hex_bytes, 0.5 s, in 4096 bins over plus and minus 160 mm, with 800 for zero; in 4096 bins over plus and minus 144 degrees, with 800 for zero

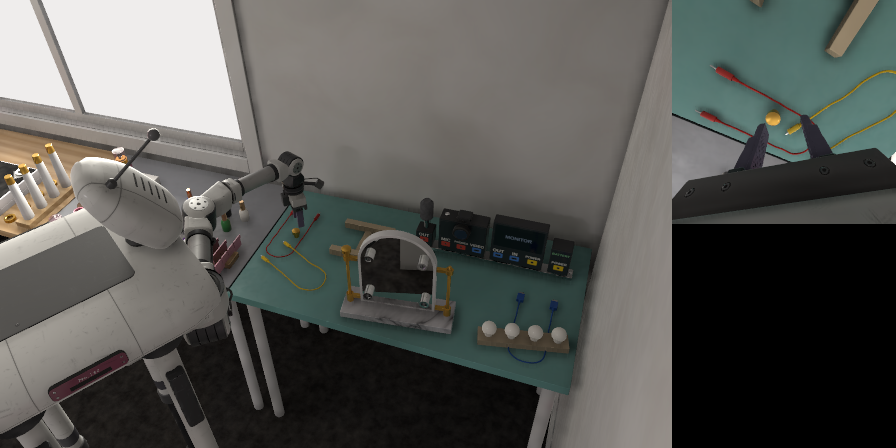R -226 1321 1557, 0 100 -1, 33 -1 -94, 46. Base. Camera 1415, -5 66 75, 100 8 0

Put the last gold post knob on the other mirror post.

7D37298FB7FD80274295C800800800
